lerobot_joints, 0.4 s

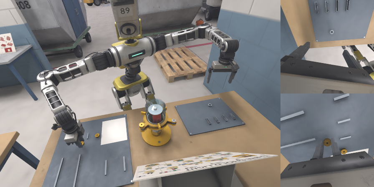R joints 111 98 -124 107 -97 78 -58, 309 -491 44, 0 0 -100, -93 38 0, 25. L joints 111 60 -109 91 -79 89 -9, 466 346 179, 0 0 -100, -62 -79 0, 110. Torso joints 368. Base. Camera 850 -358 676, -71 33 -63, 49 87 -10
{"right_j1.pos": 110.8, "right_j2.pos": 98.3, "right_j3.pos": -123.8, "right_j4.pos": 106.6, "right_j5.pos": -96.8, "right_j6.pos": 78.4, "right_j7.pos": -57.9, "right_grip.pos": 22, "left_j1.pos": 111.2, "left_j2.pos": 60.1, "left_j3.pos": -109.2, "left_j4.pos": 91.2, "left_j5.pos": -79.4, "left_j6.pos": 89.3, "left_j7.pos": -8.8, "left_grip.pos": 100, "t1.pos": 368.3, "forward.pos": 0.0, "left.pos": 0.0, "turn_left.pos": 0.0}

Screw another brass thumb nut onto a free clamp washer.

{"right_j1.pos": 111.7, "right_j2.pos": 91.3, "right_j3.pos": -118.9, "right_j4.pos": 112.2, "right_j5.pos": -92.8, "right_j6.pos": 83.8, "right_j7.pos": -62.6, "right_grip.pos": 0, "left_j1.pos": 111.2, "left_j2.pos": 60.1, "left_j3.pos": -109.2, "left_j4.pos": 91.2, "left_j5.pos": -79.4, "left_j6.pos": 89.3, "left_j7.pos": -8.9, "left_grip.pos": 100, "t1.pos": 368.3, "forward.pos": -0.2, "left.pos": 0.0, "turn_left.pos": 0.0}
